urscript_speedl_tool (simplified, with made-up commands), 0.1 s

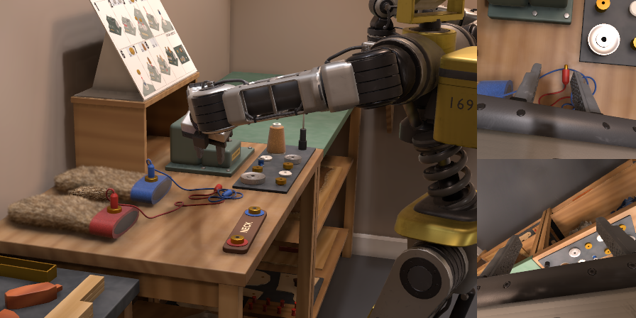R 360 410 1983, 0 100 0, -57 0 -82, 110. L -58 558 1856, 8 83 55, 92 15 -36, 44. Base. Camera 1453, 1 29 96, 100 -2 0

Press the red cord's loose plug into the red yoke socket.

right: speedl(in_tool([0.000, 0.000, 0.000, 0.00, 0.00, 0.00]), a=5)
right: rq_move(0)
left: speedl(in_tool([-0.036, 0.048, 0.098, -0.02, 0.41, -0.63]), a=5)
left: rq_move(152)
set_base([0.000, 0.000, 0.00])
